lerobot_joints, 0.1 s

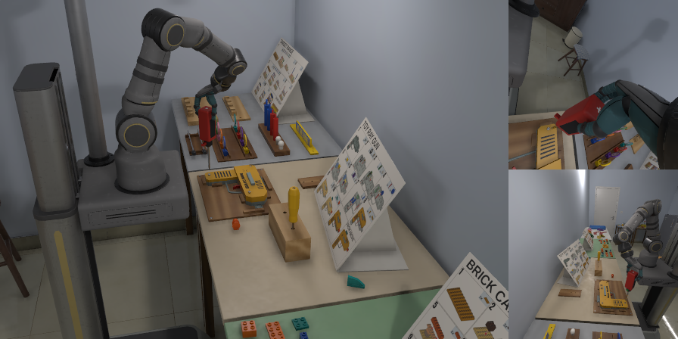R joints -1 15 36 113 -149 -64 66, 277 273 252, 0 0 -100, -70 71 0, 36, tips 12 13 105, 19 61 106, 5 61 105. Torso joints 582. Base. Camera 91 -1343 901, 18 87 -46, 98 -21 -1
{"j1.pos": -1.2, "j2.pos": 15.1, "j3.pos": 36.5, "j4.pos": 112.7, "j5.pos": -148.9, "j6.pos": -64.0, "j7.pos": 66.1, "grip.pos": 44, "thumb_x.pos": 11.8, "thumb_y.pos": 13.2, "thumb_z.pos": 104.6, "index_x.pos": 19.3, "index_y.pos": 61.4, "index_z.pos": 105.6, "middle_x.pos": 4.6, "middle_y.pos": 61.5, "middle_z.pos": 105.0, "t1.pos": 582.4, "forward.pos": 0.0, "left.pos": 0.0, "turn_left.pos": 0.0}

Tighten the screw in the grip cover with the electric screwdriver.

{"j1.pos": -1.4, "j2.pos": 16.5, "j3.pos": 36.1, "j4.pos": 113.9, "j5.pos": -149.1, "j6.pos": -62.0, "j7.pos": 64.9, "grip.pos": 26, "thumb_x.pos": 15.5, "thumb_y.pos": 51.1, "thumb_z.pos": 90.6, "index_x.pos": 17.9, "index_y.pos": 40.1, "index_z.pos": 99.4, "middle_x.pos": 4.1, "middle_y.pos": 44.2, "middle_z.pos": 98.8, "t1.pos": 582.5, "forward.pos": 0.0, "left.pos": 0.2, "turn_left.pos": 0.0}
